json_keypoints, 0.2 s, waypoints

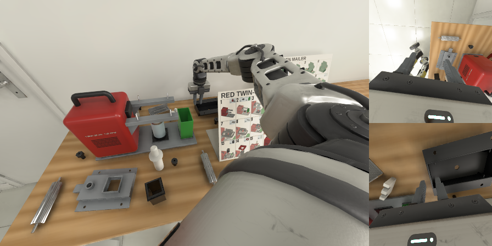R 501 -519 79, -1 0 -100, -47 -88 0, 24. L 380 301 358, 0 0 -100, 76 -65 0, 70. Base. Head -42 45. Camera 101 -54 511, 53 -47 -71, -67 -74 0
{"right": {"points": [502.0, -519.8, 198.6, 511.5, -499.8, 78.6, 490.9, -539.0, 78.6]}, "left": {"points": [380.3, 301.3, 477.9, 414.7, 271.8, 358.0, 346.1, 330.0, 357.8]}, "base": [0.0, 0.0, 0.000], "head": [-0.732, 0.786]}

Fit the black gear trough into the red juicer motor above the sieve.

{"right": {"points": [501.7, -518.5, 198.3, 511.9, -498.7, 78.3, 491.2, -538.0, 78.3]}, "left": {"points": [380.2, 301.3, 477.9, 414.6, 271.9, 358.0, 346.0, 330.1, 357.8]}, "base": [-0.1, 0.0, 0.000]}
